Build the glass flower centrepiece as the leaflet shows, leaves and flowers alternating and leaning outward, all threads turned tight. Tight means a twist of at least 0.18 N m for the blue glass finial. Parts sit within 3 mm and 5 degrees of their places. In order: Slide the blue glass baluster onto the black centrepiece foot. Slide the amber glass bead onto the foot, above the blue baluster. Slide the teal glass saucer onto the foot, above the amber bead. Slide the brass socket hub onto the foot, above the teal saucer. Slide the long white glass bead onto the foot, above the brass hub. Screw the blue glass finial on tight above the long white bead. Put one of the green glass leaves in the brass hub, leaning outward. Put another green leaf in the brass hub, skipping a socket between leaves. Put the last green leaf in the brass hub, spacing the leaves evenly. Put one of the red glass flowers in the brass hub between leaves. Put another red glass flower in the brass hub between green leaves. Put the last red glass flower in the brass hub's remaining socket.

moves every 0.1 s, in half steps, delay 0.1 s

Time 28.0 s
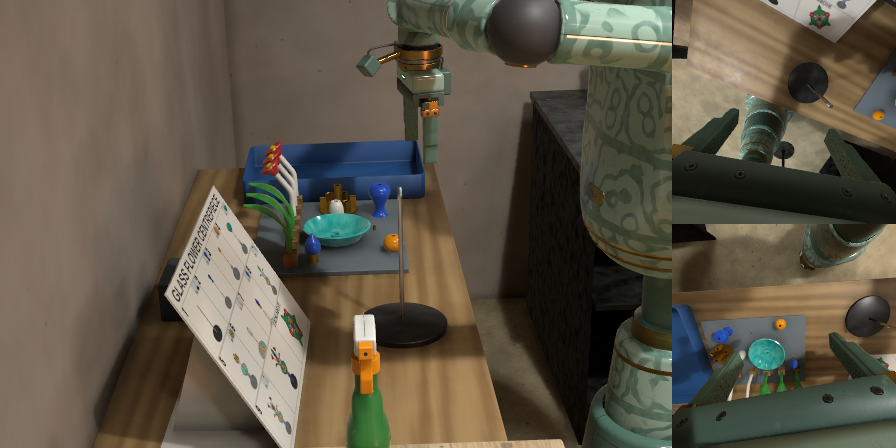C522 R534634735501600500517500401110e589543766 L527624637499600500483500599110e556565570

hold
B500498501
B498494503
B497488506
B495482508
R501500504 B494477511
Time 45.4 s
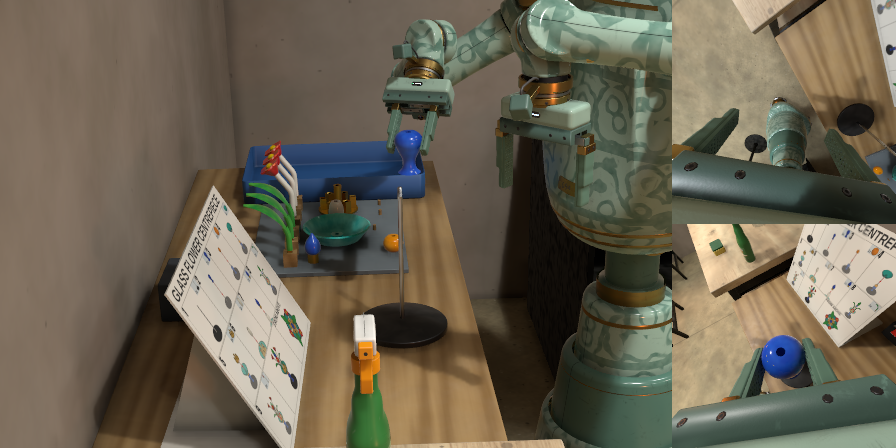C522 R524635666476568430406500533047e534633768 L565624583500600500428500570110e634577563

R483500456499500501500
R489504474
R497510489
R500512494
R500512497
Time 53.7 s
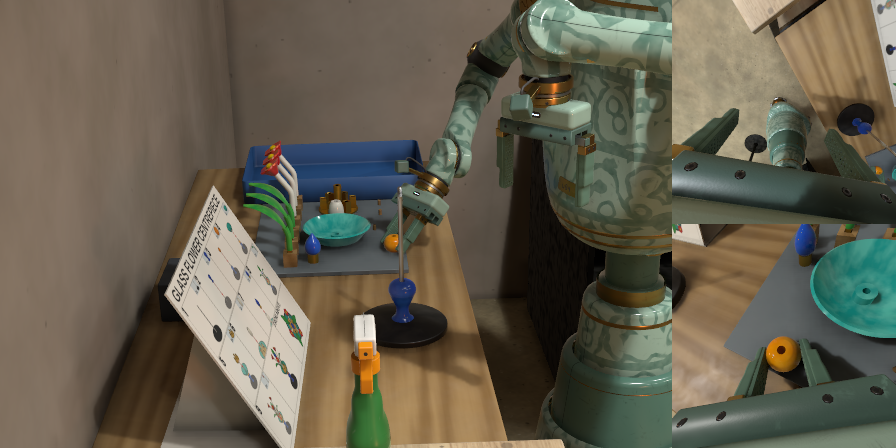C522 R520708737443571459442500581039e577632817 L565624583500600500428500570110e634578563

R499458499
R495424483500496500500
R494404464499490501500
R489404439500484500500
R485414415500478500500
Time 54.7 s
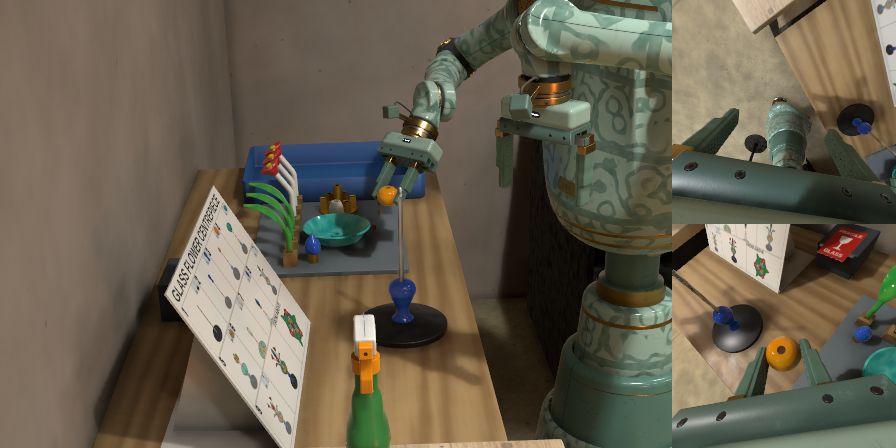C522 R517670707456571445422500562039e559629809 L565624583500600500428500570110e634578563

R517422401500474500500
R522422404499474499500
R527422406499474499500
R529426412499476501500
R528436422499478501500
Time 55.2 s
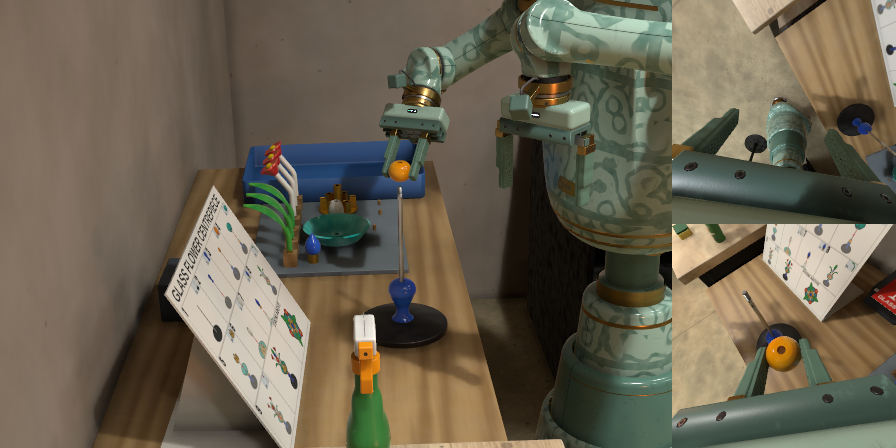C522 R522649681471571436409500541039e542633788 L565624583500600500428500570110e634577563

R516460438500486500500
R503484453499494499500
R496496476
hold
hold
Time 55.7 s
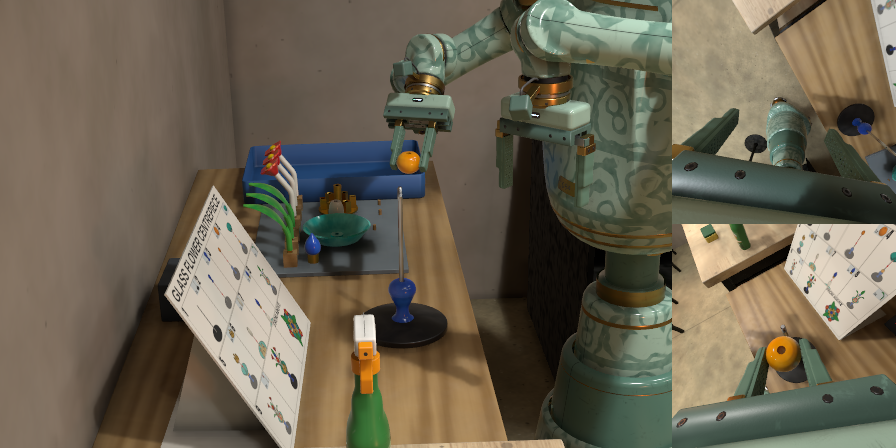C522 R525642669477571433406500533039e534631772 L565624583500600500428500570110e634577563

R501500501
R500500497
R493500481e499508479
R487502466
R481502454500500503500
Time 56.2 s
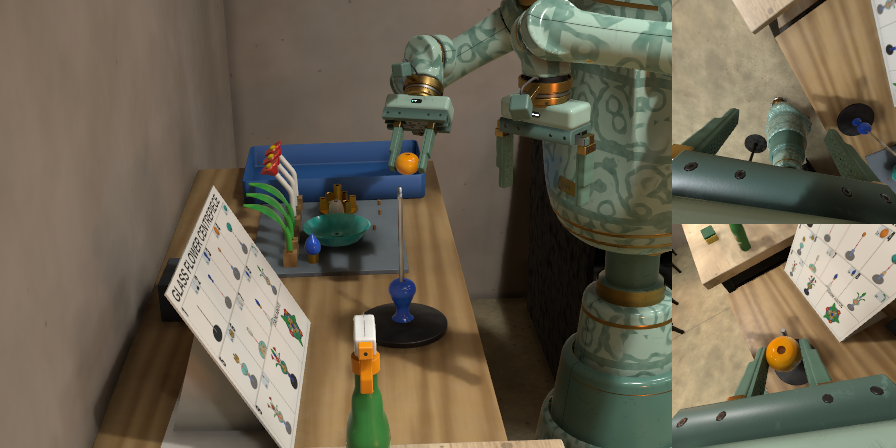C522 R524643666477571433406500533039e534632771 L565624583500600500428500570110e634577563

R480502453
R488506467
R496512484
R500512494
R500514497
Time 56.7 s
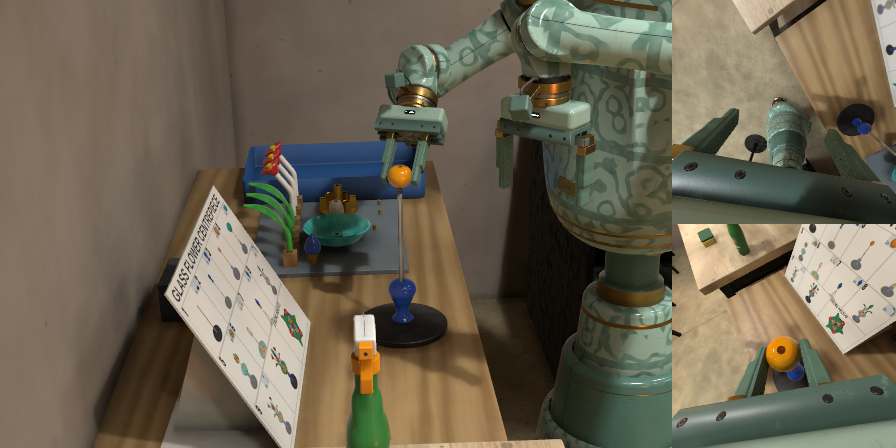C522 R520645657476570433406499533039e533633761 L565624583500600500428500570110e634577563

R501512499
R501510501
hold
hold
hold
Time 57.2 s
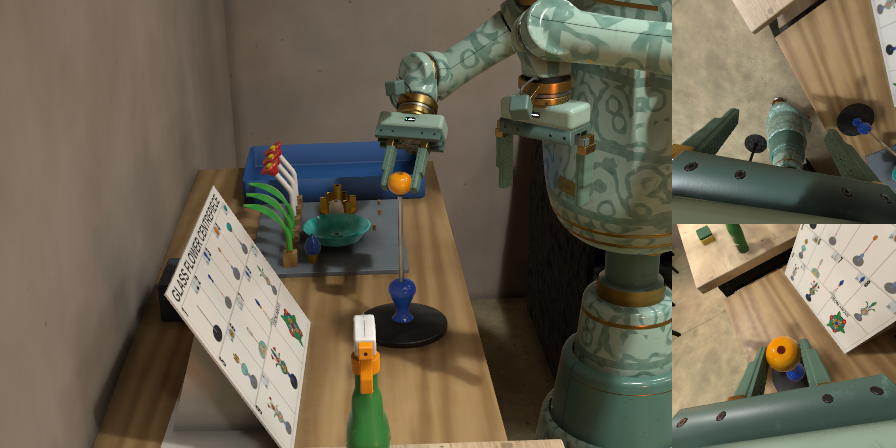C522 R520648657476570433406499533039e534635762 L565624583500600500428500570110e634577563

R501516501
R501536501
R500560500
R500578500e531540509
R501586501e537542509
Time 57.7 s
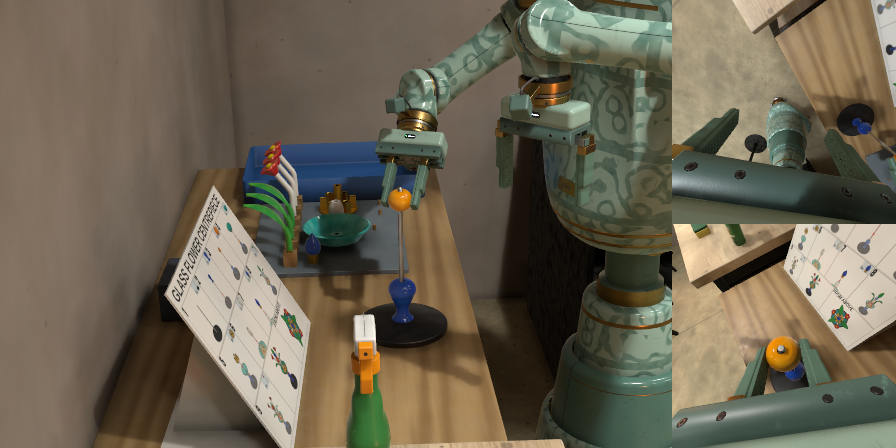C522 R520657657476570433406499533039e536638763 L565624583500600500428500570110e634577563

R501588501e535538508
R501588501e532532508
R501588501e530528505
R501576501e525522501
R501562501e521518499
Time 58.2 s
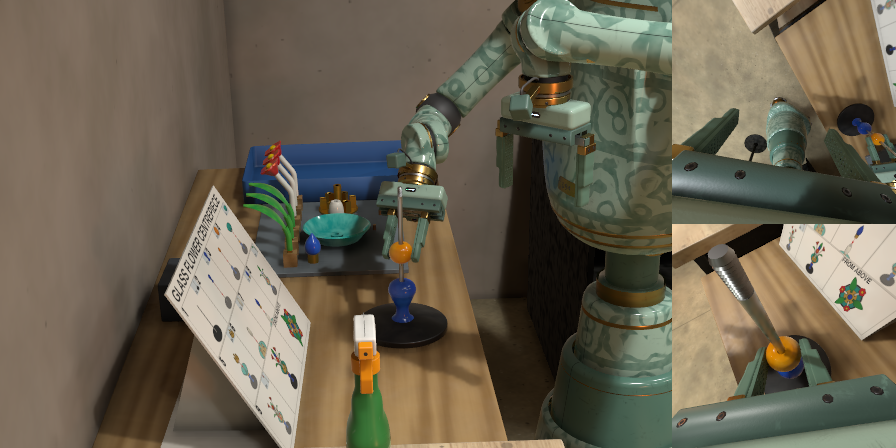C522 R520681657476570433406499533039e545647765 L565624583500600500428500570110e634578563

R501542501
R500524500
R500510500
R501510501
hold
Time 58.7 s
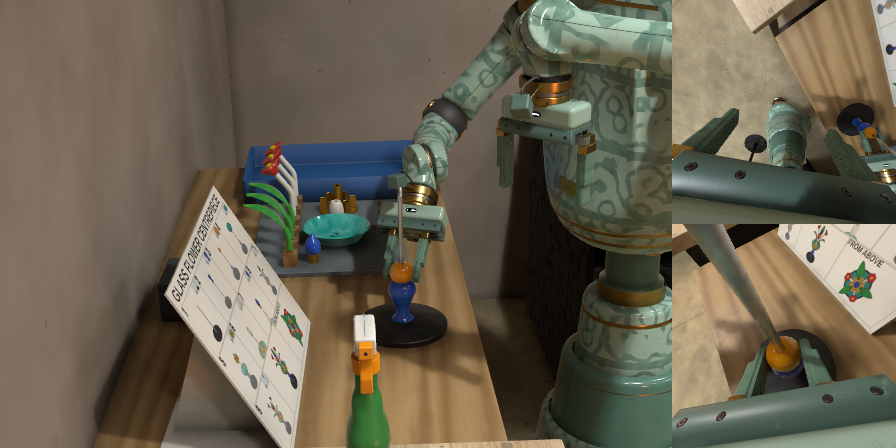C522 R520688657476569432406499533039e548650765 L565624583500600500428500570110e634577563

hold
R501510501504500499514
hold
hold
R500498500500500500500
hold
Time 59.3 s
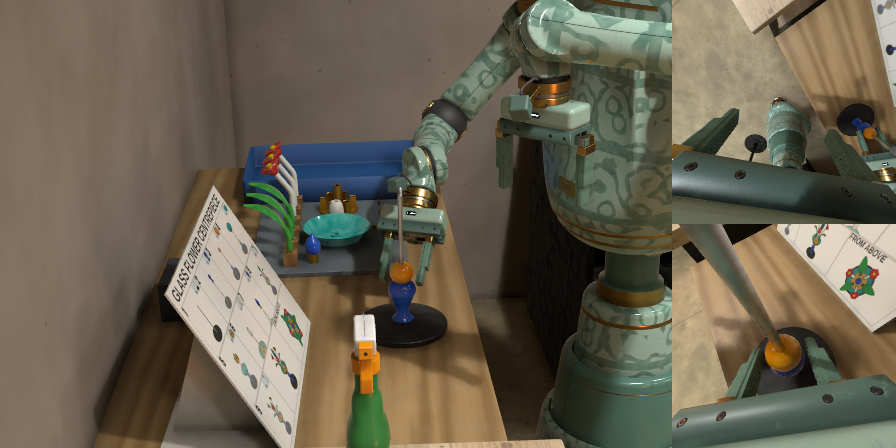C522 R520689657476571433406499533053e548650765 L565624583500600500428500570110e634578563

hold
hold
R505484514
R512466533500502500485
R518448560500504500500
R523440586500508500500
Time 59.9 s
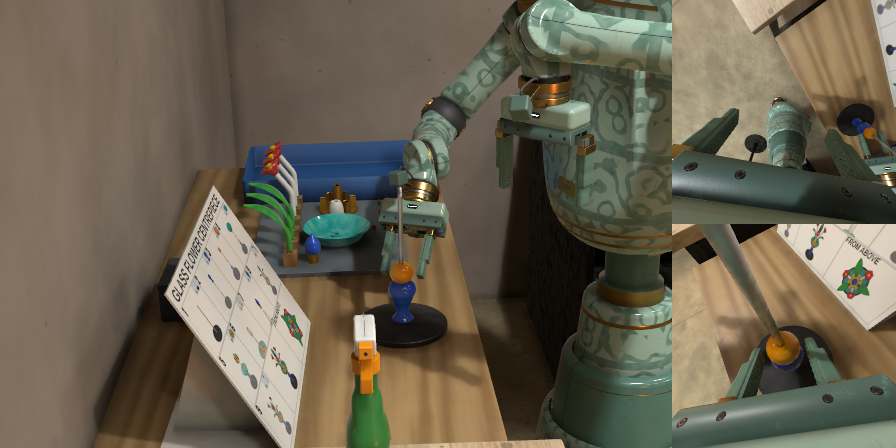C522 R521686660476570433406499533040e548649768 L565624583500600500428500570110e634578563

R524452604500518500500e527482596
R520472617500528500500e545482600
R512490626500534500500e554476603
R504498629500538500500e555464602
R491502630500540500500e553452596
